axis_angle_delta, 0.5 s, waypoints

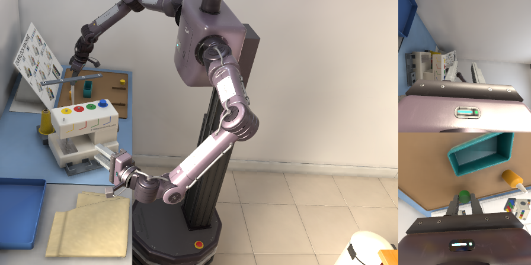R 500 -545 59, 24 -10 -97, 40 92 0, 27. L 486 393 380, 56 -83 0, 0 -1 100, 32. Base. Camera 627 1388 1282, -33 -72 -61, -94 28 18

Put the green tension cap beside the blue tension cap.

right position: -1.1 13.5 12.8; rotation: 0.02 0.01 1.00 17.1; gripper: 0.0
left position: 0.0 0.0 0.0
base: 0.0 0.0 0.0
